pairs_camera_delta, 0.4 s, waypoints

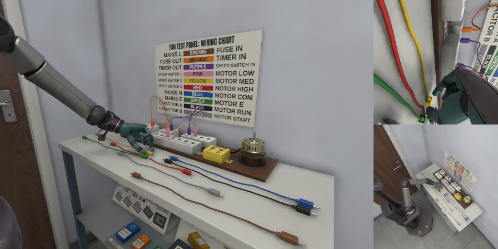R -154 101 740, 62 72 -32, 62 -20 76, 12, tips 15 28 124, 15 66 125, 7 43 74, -10 40 66, -22 39 60. Base. Camera 302, 0 -97 -25

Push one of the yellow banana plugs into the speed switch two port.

position x=+2 y=+4 z=+0 rotation rx=-0.1 ry=+0.0 rz=+0.0 grip=-2 thumb thumb_x=+0 thumb_y=+2 thumb_z=+0 index index_x=+0 index_y=-2 index_z=+0 middle middle_x=+0 middle_y=+0 middle_z=+0 ring ring_x=+0 ring_y=+0 ring_z=+0 little little_x=+0 little_y=+1 little_z=+0 | base forward=+0 left=+0 turn_left=+0.0
